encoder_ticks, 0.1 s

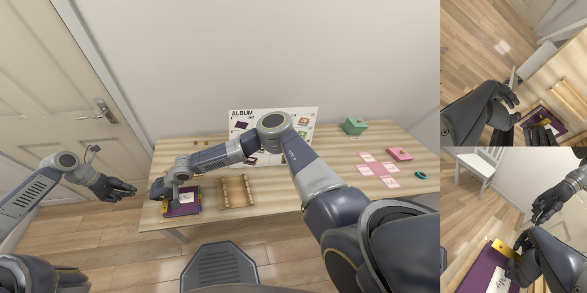R joints -5 78 -112 78 84 -29 -3, 357 190 55, 0 -1 -100, 2 100 -1, 9, tips 18 30 107, 18 62 108, 6 45 63, -10 43 56, -22 42 51. L joints 79 71 -98 83 96 -85 86, 394 315 99, -16 -86 -48, -2 -49 87, 12, tips 15 -33 124, 23 -61 125, 6 -60 125, -10 -40 66, -21 -39 60. Torso joints 619. Base. Camera 110 -6 675, 63 -8 -77, -13 -99 0
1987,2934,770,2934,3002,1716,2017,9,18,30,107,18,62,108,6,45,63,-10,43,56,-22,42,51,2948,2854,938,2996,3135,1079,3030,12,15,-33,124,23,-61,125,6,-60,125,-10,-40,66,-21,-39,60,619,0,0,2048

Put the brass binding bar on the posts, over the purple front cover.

1982,2914,770,2916,3005,1725,1991,0,18,40,102,20,51,103,6,45,63,-11,42,56,-22,42,51,2949,2853,938,2997,3135,1079,3030,12,15,-34,124,23,-61,125,6,-60,125,-10,-40,66,-21,-39,59,619,0,0,2048
